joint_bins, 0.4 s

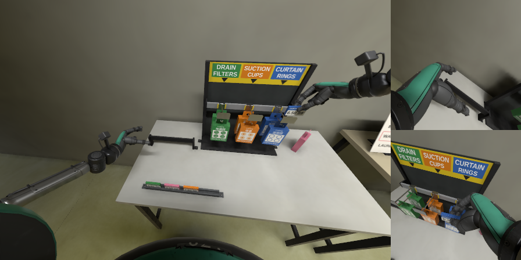R joints 40 61 -18 90 84 -71 21, 541 -342 377, 0 50 -86, 100 -2 -1, 4, tips 15 36 124, 24 54 126, 7 56 125, -10 43 56, -22 42 51. L joints -7 64 -21 104 138 12 -1, 509 309 188, 60 -71 -38, -76 -65 1, 96, tips 15 12 123, 24 -105 125, 6 -107 125, -10 -40 66, -21 -39 59. Torso joints 409. Base. Head 6 43. Camera 86 8 653, 72 7 -69, 10 -100 0

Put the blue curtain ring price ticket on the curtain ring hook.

114 131 131 134 121 144 139 0 128 128 128 128 128 128 128 128 128 128 128 128 128 128 128 128 128 128 128 128 128 128 255 128 128 128 128 128 128 128 128 128 128 128 128 128 128 128 128 128 128 128 128 128
